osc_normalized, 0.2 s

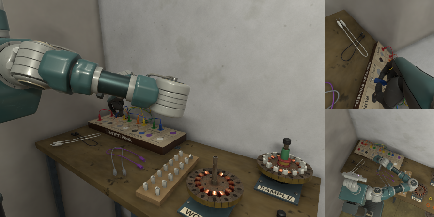R 453 -56 142, 24 0 -97, 32 94 8, 2, tips 18 34 106, 19 57 108, 7 45 63, -10 43 56, -22 42 51. Base. Camera -244 -690 439, 84 47 -28, 48 -88 -3

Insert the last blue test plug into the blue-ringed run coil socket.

[0.095, -0.082, 0.006, -0.069, -0.214, 0.048, 1.00, 0.000, 0.000, 0.000, 0.000, 0.000, 0.000, 0.000, 0.000, 0.000, 0.000, 0.000, 0.000, 0.000, 0.000, 0.000, 0.000, 0.000, 0.000]
